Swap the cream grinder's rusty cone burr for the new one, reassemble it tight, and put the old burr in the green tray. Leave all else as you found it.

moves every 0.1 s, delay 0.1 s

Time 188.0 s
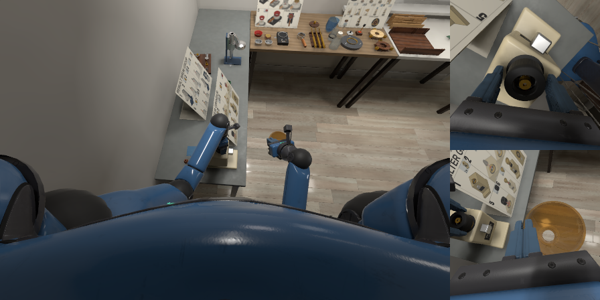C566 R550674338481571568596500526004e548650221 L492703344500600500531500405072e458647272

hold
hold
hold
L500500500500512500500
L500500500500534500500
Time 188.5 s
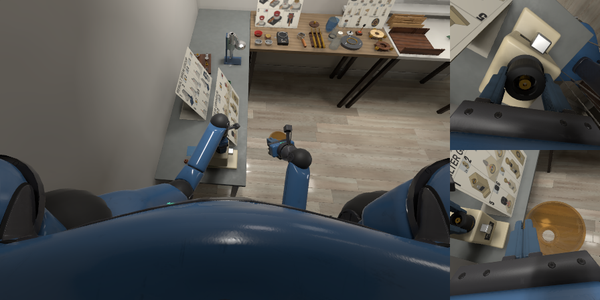C566 R550674338481571568596500526004e548650221 L492703344500600500528500404058e458647272

L500500500500548500500
L500500499500553500500
L500500499500553500500
L500500499500553500500
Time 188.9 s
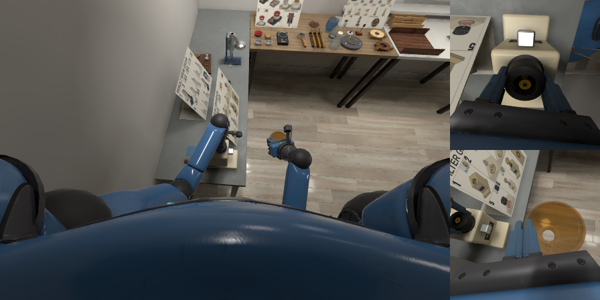C566 R550674338481571568596500526004e548650221 L492703344500600500458500409058e458647272

L500500499500553500500
L500500499500553500500
L500500499500553500500
L500500499500553500500
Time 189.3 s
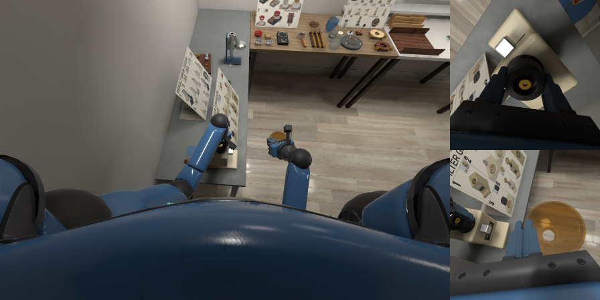C566 R550674338481571568596500526004e548650221 L492703344500600500405500468058e458647272

L500500499500553500500
L500500499500553500500
L500500499500553500500
L499500499500553500500
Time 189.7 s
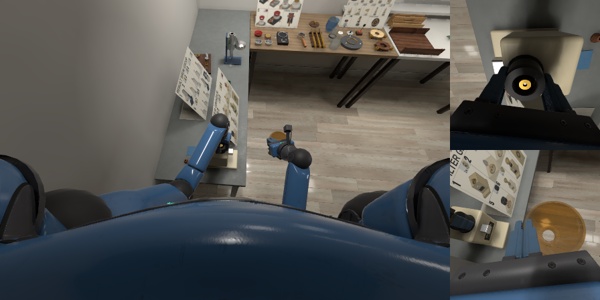C566 R550674338481571568596500526004e548650221 L492703344500600500408500538058e458647272

L499500499500553500500
L499500499500553500500
L499500499500553500500
L499500499501552500500
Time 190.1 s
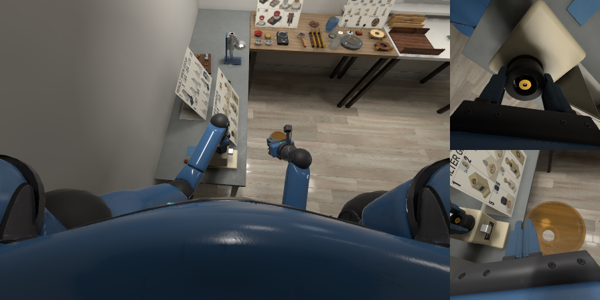C566 R550674338481571568596500526004e548650221 L492703344500600500464500593058e457647272

L499500500501553500500
L499500500501553500500
L499500500501553500500
L499500500501553500500
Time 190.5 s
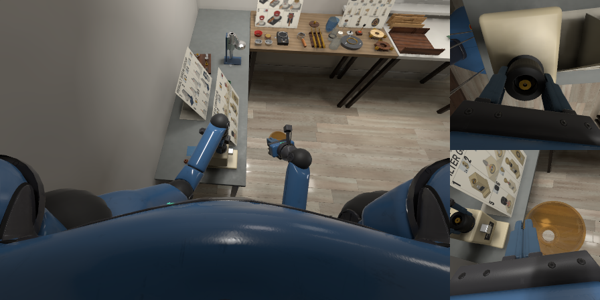C566 R550674338481571568596500526004e548650221 L492703344500600500552500585058e457647272

L499500500501553500500
L499500500500553500500
L500500500500540500500
L500500500500519500500
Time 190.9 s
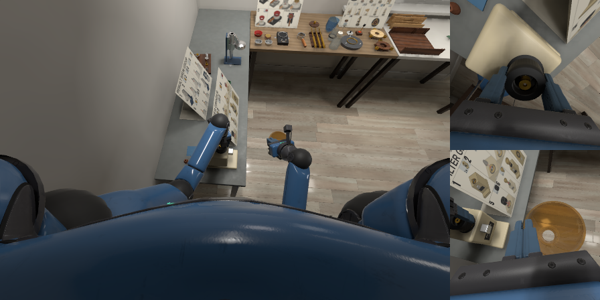C566 R550674338481571568596500526004e548650221 L492703344500600500595500530058e457648272

hold
hold
L499500500500500500514
hold
hold
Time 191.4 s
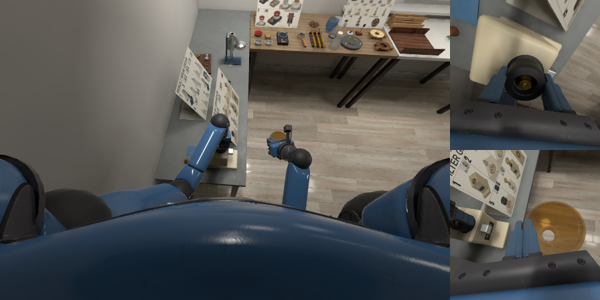C566 R550674338481571568596500526004e548650221 L492703344500600500599500514058e457647272

hold
L500500500
hold
L501499500500496500500
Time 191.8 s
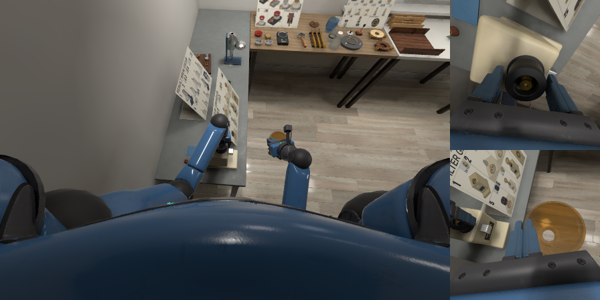C566 R550674338481571568596500526004e548650221 L492703344500600500599500514072e458647272

L500499500500477500500
L500500500500458500500
L500500500500449500500
L500500500501447500500
